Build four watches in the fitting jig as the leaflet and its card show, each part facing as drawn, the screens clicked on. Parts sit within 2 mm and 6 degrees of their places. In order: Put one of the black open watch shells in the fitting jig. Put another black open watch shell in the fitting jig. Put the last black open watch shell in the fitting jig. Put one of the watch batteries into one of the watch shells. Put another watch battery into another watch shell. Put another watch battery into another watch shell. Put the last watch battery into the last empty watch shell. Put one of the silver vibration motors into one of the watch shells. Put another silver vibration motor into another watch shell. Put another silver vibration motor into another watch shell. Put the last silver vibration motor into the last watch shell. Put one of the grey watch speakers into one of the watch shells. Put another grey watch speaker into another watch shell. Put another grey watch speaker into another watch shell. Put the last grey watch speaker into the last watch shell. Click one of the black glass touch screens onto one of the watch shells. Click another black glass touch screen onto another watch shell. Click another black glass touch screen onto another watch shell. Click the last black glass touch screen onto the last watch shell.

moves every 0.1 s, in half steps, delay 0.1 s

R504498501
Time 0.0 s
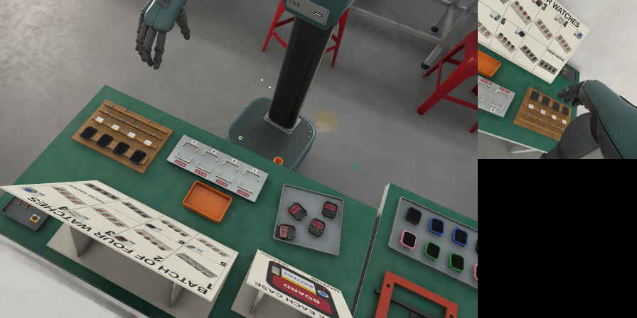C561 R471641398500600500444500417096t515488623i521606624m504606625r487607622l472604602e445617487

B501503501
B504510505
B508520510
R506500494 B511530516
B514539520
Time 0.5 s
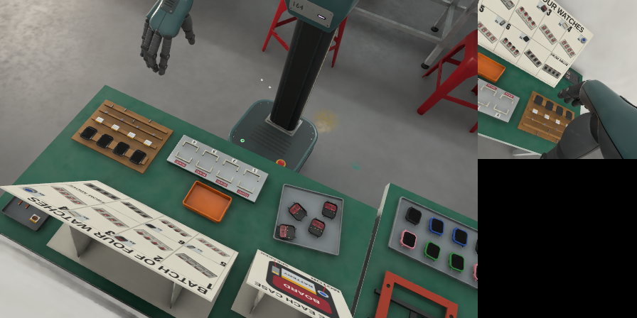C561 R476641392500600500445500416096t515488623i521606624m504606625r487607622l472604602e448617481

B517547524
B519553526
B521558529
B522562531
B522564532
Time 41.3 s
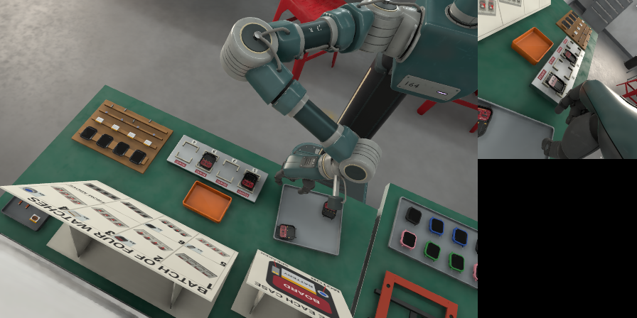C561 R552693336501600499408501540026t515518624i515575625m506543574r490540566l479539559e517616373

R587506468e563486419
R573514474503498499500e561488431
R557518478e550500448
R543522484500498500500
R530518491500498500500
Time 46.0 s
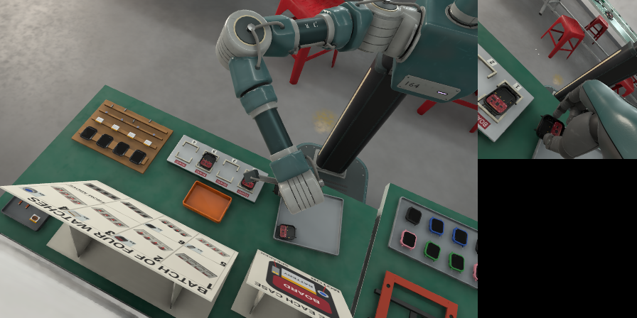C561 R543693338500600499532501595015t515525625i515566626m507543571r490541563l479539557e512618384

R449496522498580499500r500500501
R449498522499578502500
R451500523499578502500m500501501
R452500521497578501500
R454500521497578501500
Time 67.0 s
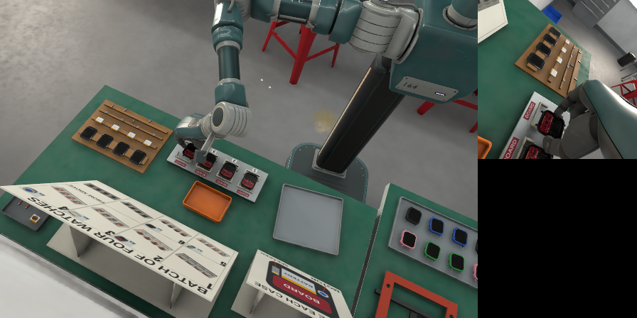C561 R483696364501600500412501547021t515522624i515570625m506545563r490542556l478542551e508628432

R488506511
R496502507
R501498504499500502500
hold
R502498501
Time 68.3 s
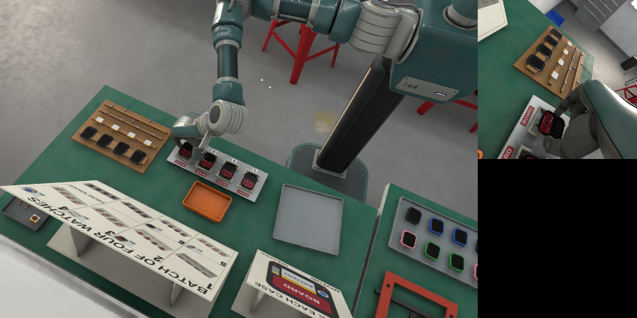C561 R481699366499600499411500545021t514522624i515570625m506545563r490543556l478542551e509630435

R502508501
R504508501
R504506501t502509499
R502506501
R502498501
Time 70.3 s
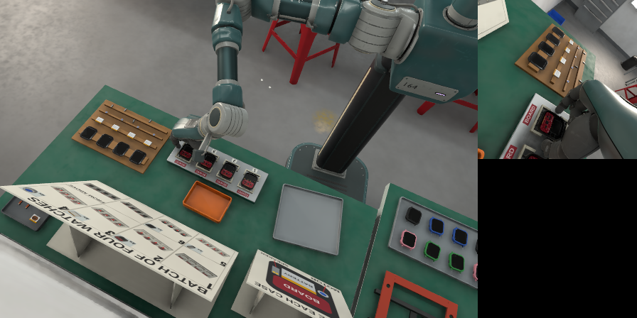C561 R481701365499600499411500545030t515516624i515576625m506544567r490541559l478540554e509629434

Rm500500505l501498503
R501498503503500499500m500499504r500501503l501499503
R502496501r500500502
Rr500500502l500500502
Rm500500501
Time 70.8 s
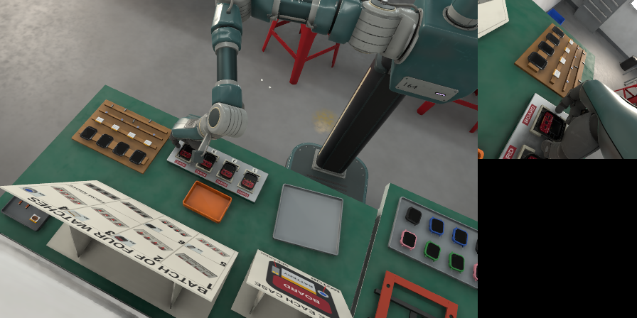C561 R481700365500600500411500545029t515516624i515577625m506543574r490540565l479539558e509629434

Rl500500501
hold
R503500503
R503502503
R503504503
R502504501
R502498501t501501500i501500500
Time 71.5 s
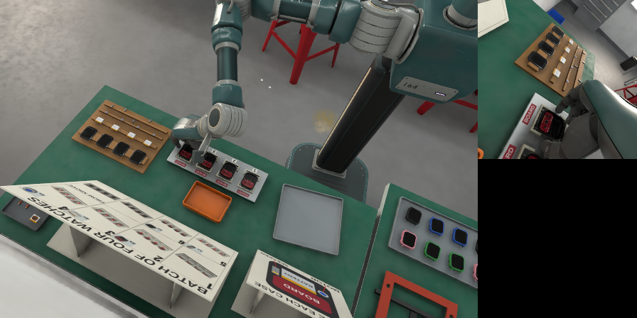C561 R481701366500600500411500545029t514516624i514577625m506543574r490540566l479539559e509629434

hold
hold
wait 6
R502494501
R502486501
R502476501
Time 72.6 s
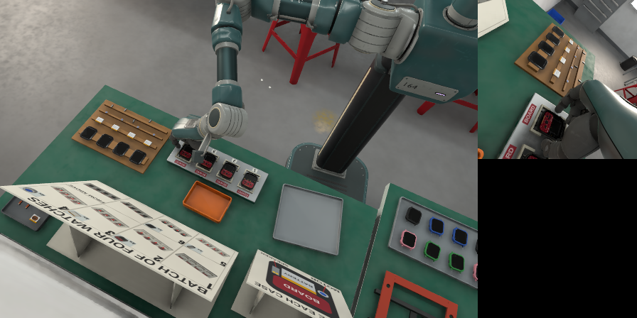C561 R481700366500600500411500545029t515517624i516577625m506543574r490540566l479539559e509629434

R502470501
R504468495500496500500
R503468482500492500500
R502468459500490500500
R501468437500488500500
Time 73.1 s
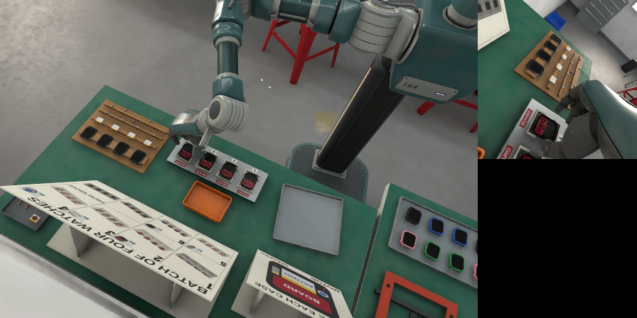C561 R481693364500600500410500543029t515517624i516577625m506543574r490540566l479539559e509629434

R501466423500486500500
R503466417500486500500
R503464415499488502500
R503466415499488502500e497468428
R501466415500486500500
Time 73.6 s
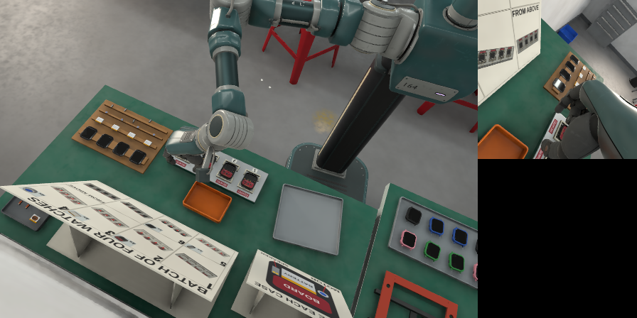C561 R481684343500600500405500532029t515517624i516577625m506543574r490540566l479539559e506623418

R500466418500486500500
R502472434500486500500
R502478453498488499500
R503488478498492499500
hold
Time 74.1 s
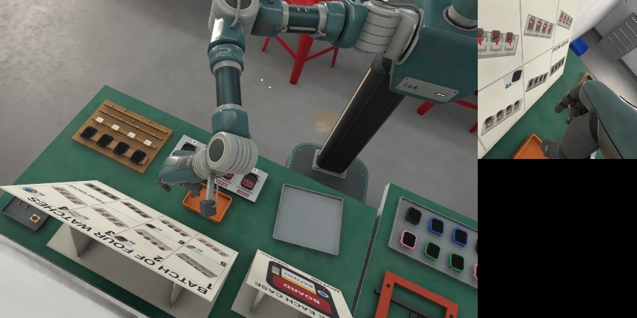C561 R481677324500600501402500520029t515517624i516577625m506543574r490540566l479539559e508617401

R502498501499500502500
hold
hold
B499496497
B496488491
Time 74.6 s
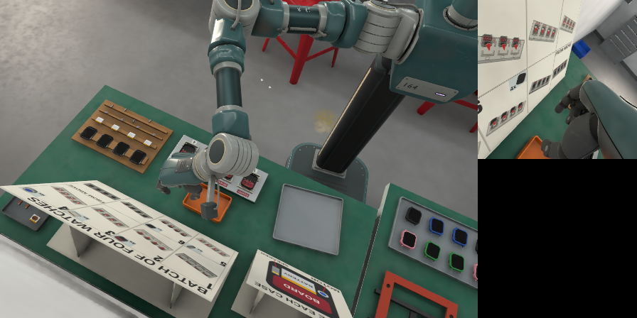C561 R480676323500600500402500519029t515517624i516577625m506543574r490540566l479539559e508617401

R501500504 B492478483
B489470477
B487464472
B485460469
B484457467
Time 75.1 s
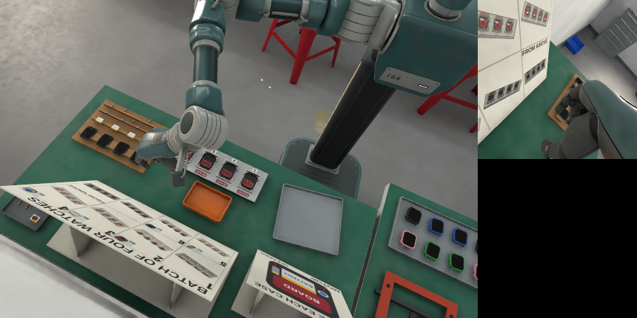C561 R464676341500600500403500525029t515517624i516577625m506543574r490540566l479539559e497617418

B483456466
B483456465
B484457466
B486461470
B488467474
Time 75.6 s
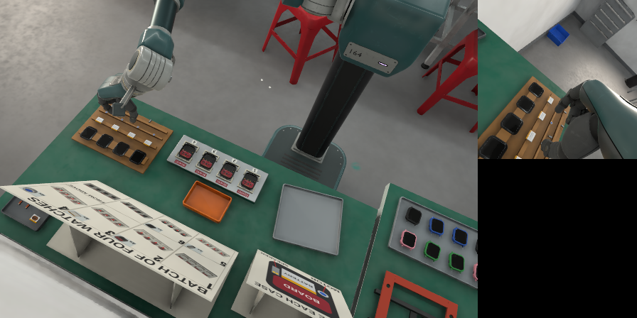C561 R437676380500600500407500537029t515517624i516577625m506543574r490540566l479539559e479617451

B491474479
B494481485
B496489492
hold
hold
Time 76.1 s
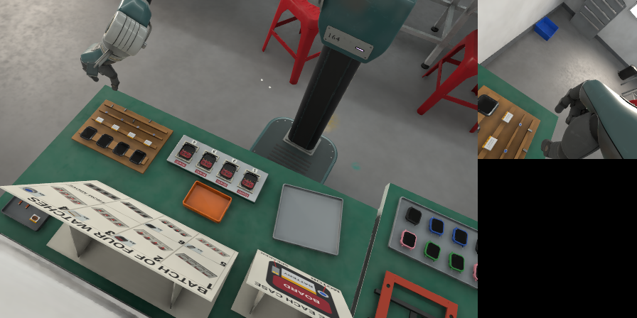C561 R424676402500600500410500544029t515517624i516577625m506543574r490540566l479539559e470617470

hold
hold
hold
hold
hold
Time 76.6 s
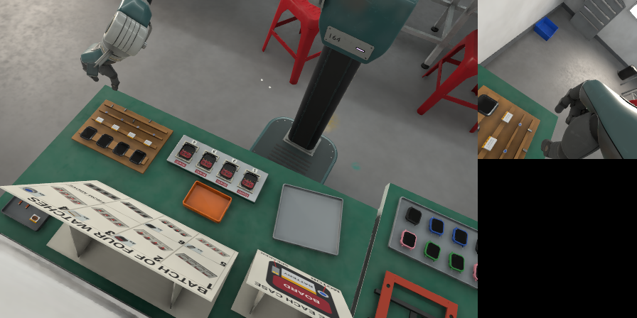C561 R424676402500600500410500544029t515517624i516577625m506543574r490540566l479539559e471617470

hold
hold
R502506501e500510500
R502522501e500526500
R504538501e500540500
R504548501e500546500
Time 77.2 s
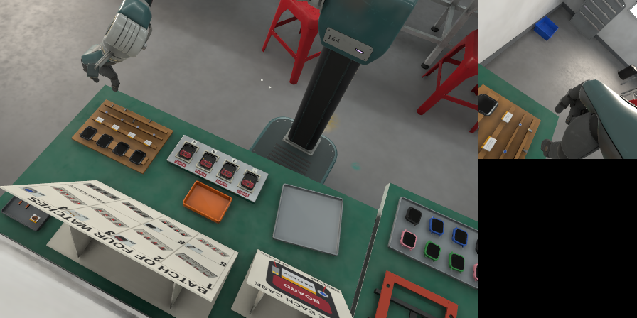C561 R424679402500600500410500544029t515517624i516577625m506543574r490540566l479539559e470619470

R502552501e499548497
R502546501e499544497
R504536501e500538500
R504530501e500536500
R502520501e500534500
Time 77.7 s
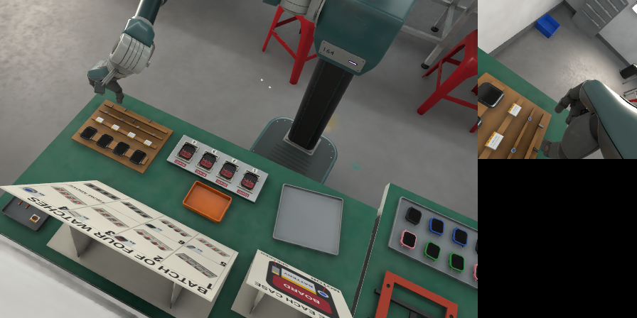C561 R424692402500600500410500544029t515517624i516577625m506543574r490540566l479539559e470631470

R502506501
hold
hold
hold
hold
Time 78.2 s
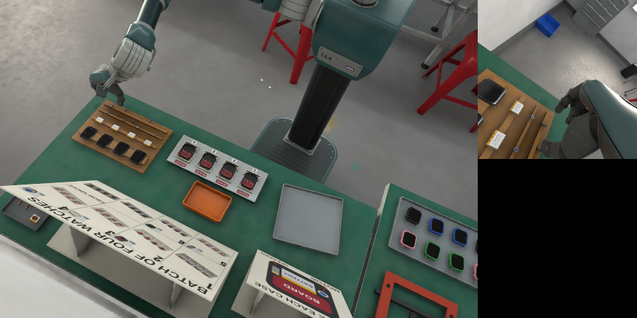C561 R424694402500600500410500544029t515517624i516577625m506543574r490540566l479539559e470635470

Rt500499500i500502500
Rt499494501i499508501
Rt499484501i499518501
Rt500477500i500523499
Rt501478498i501519497
hold
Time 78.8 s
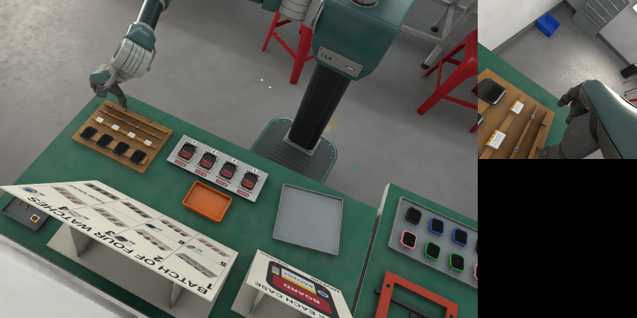C561 R424694402500600500410500544053t514501626i515595626m506543574r490540566l479539559e470635470

hold
Rt500498499
hold
hold
hold
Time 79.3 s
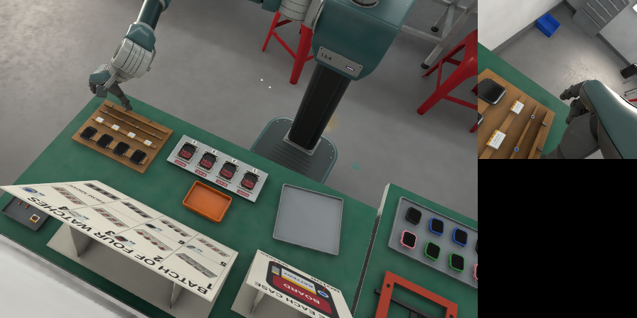C561 R424694402500600500410500544071t516488623i516605624m506543574r490540566l479539559e470635470

R497494489t499511502i499489502
R491494476500502500500t499515501i499483499
R485502462500504500500t500516497i500484495
R483514455t500512491i500488488
R487524462500502500500t501512484i501489485
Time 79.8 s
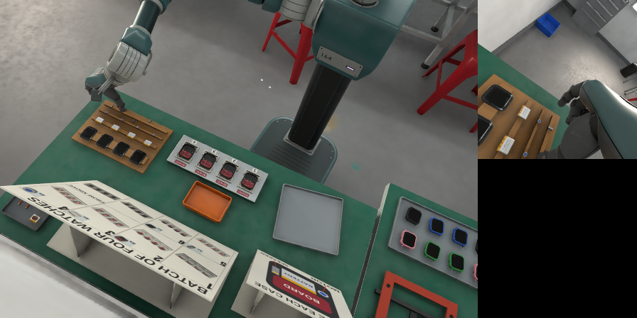C561 R421694397500600500411500545048t515503624i515588623m506543574r490540566l479539559e470634464

R491530476t501510486i501489489
R496526486499502502500t501512491i502490495
R499518491499502502500t501510497i501495499
Rt500504499i500498499m500500499r500500499
R502500501500502500500t500499500i500498500m500501500r500500501
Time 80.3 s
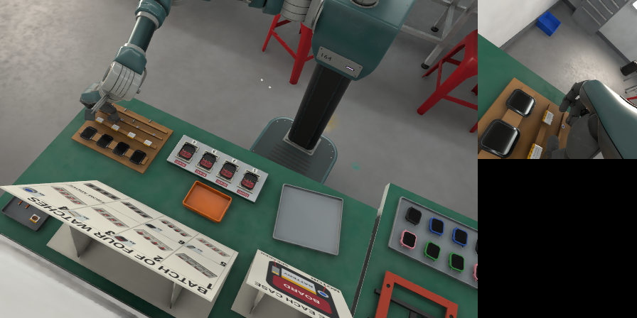C561 R418701390500600500412500547022t517521607i517572608m506543574r490540566l479539559e470636455

Rt500501500i500497500m500501500r500500501
Rm500500501r500500501
Rt500504500
R502500501t500502499i500497499m500499499r500500499
R494504498t500499500i500499500m500500499
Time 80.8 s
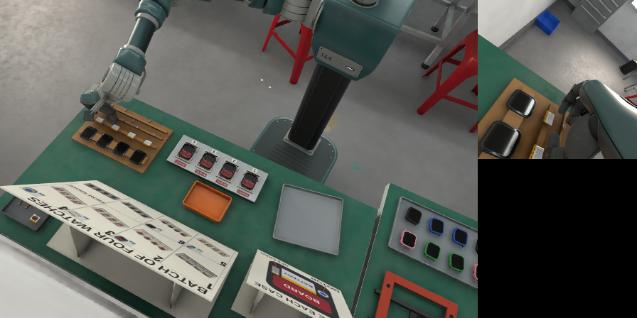C561 R418701390500600500412500548018t517523607i517569608m506544575r490540567l479539559e470636455

R487508496t500501499i500497499m500500499r500500499l500500499
R487510494t501501500i500501500m500500501l500501500
R493508496m500500501
R500504500l501500501
hold
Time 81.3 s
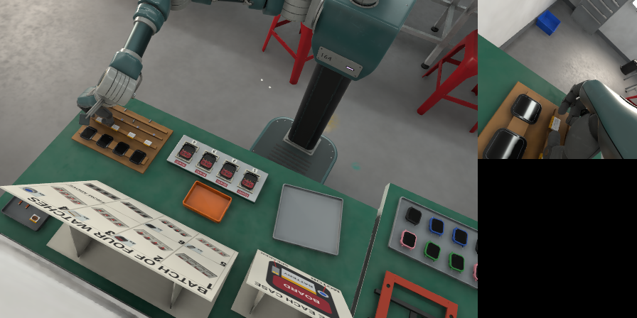C561 R415703389500600500412500547015t517525606i517568607m506543574r490540566l478539559e470637453

hold
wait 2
R502500501
R501504503
R502506501
R502504501
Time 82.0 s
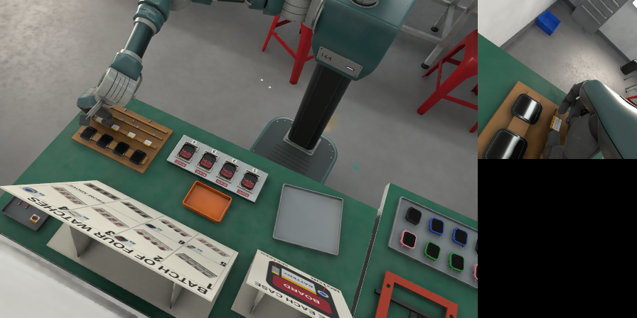C561 R415704389500600500412500547016t518525606i517568607m506543574r490540566l479539560e470638453

R502504501
R502504501
R504506501
R504506501
R502498501t499500500
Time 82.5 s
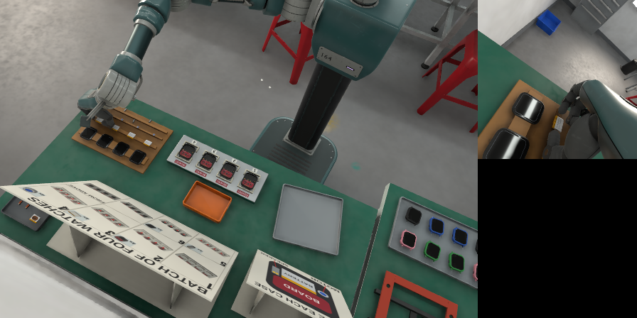C561 R415706389500600500412500547015t518526606i517568607m506543574r490540566l479539560e470638452

hold
Ri499501501
R504498501
Rt500499501
Ri500500501
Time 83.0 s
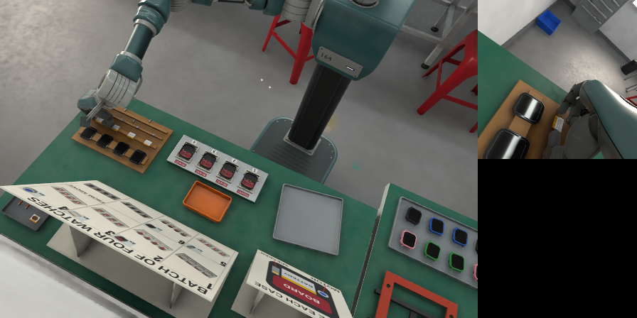C561 R415705389500600500412500547016t517525606i517569607m506543574r490540566l479539560e470638452

R504498501
R504496501497500501500
R504496501t500501499
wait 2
Rt501505500i501494499
hold
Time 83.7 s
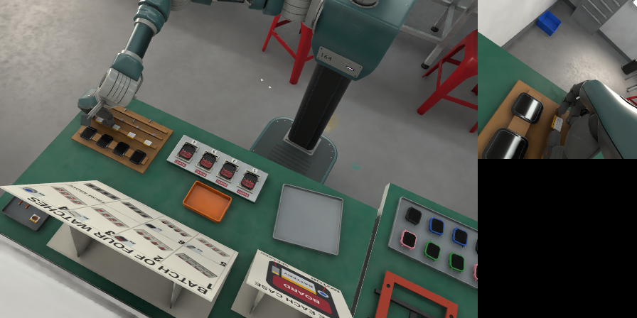C561 R415705390499600499412500547016t517525606i517569608m506543574r490540566l479539560e470638453

Ri501494499
Rt500502500i500496500
hold
Ri500500501
Rt500500499i500498499m500500499l500500499
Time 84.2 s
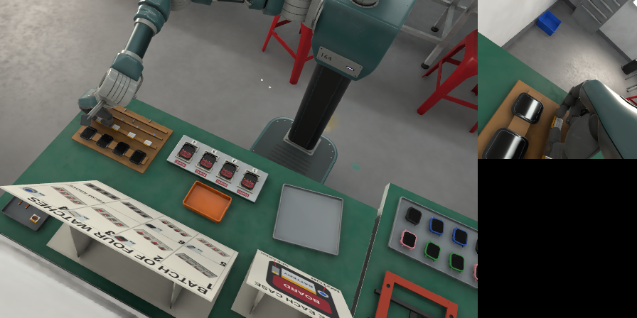C561 R415705389499600499412500547007t517530606i518562608m506543574r490540566l479539560e470638453

Rt500502498i501496497m500500497r500500498l500500498
Rt500504498i501494497r500500497l500500497
Rm500500497r500500497
Rt500506498i501493498m500500497r500500497l501501497
Ri501493497m500500497r500500497
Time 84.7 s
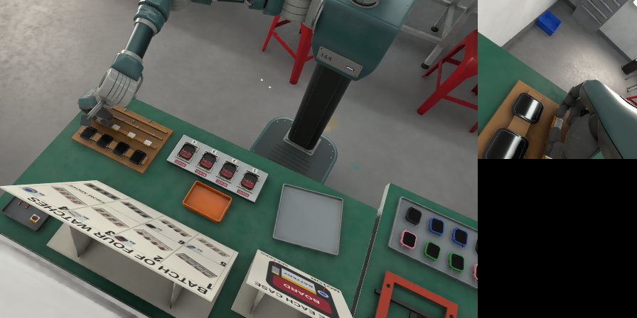C561 R415705389499600499412500547007t518531606i518561608m506544571r490540563l479539557e470638453

R502498501m500500497r500500497l501501498
Rm500500497r500500497l500500498
hold
R507492498m500500497r500501497l500500498
R516478495
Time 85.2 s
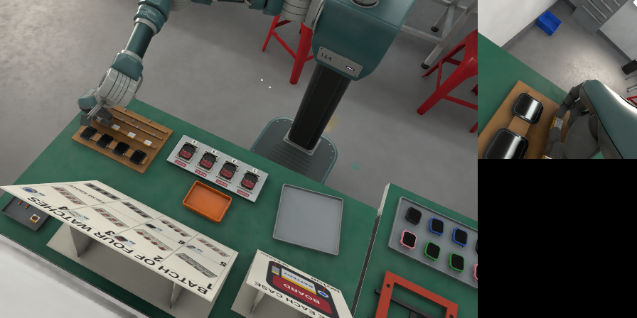C561 R415705389499600499412500547007t517531607i518561608m506544567r490540559l479540554e470638453

R536468486
R562472477m500501498r499501499l500501499
R583480467
R595490463
R602496461r500502499l500501499
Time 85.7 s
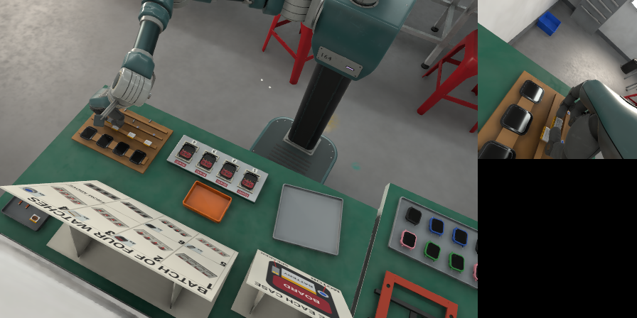C561 R427699385499600499412500547007t517531607i518561608m506544563r490541556l478541552e470635453

R603500459
R603500459
R603500459e509492450
R603498459e512488447
R603498459
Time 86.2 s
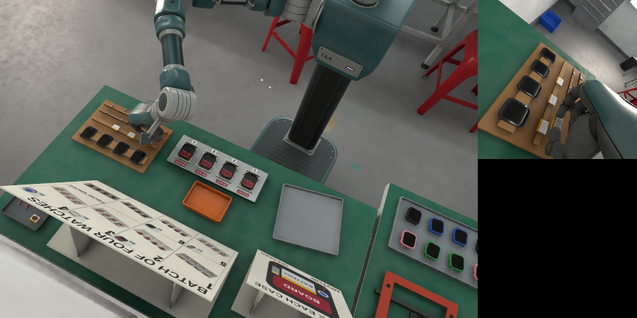C561 R454699374499600499412499547007t517531607i518561608m506545563r490543556l478542551e472634442

R603500459e523482434
R603500459e528470431
R600498460e535466427
R595498463501500498500e536478432
R590500465e539478435
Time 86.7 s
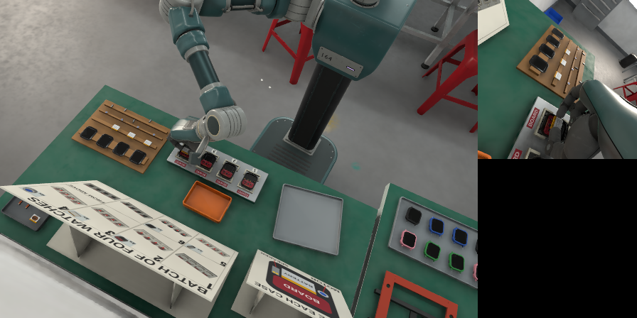C561 R482699363499600499412499548007t517531607i518561608m506545563r490543556l478542551e479628424

R585500468e539480441
R578498470e538492445
R572498472e541488448
R567500473e545482451
R562500475e541490456
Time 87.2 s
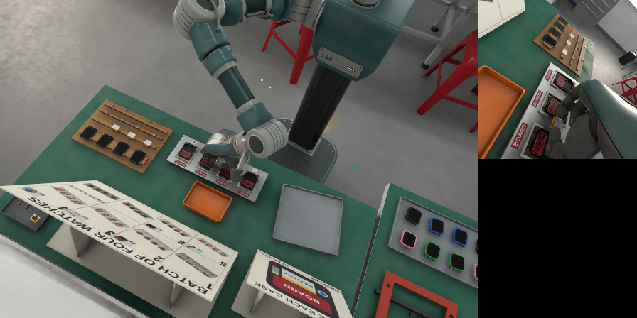C561 R503699354499600499412499548007t517531607i518561608m506545563r490543556l478542551e490623409

R557500480
R552502482501500498500
R545502485
R538502485
R533504487
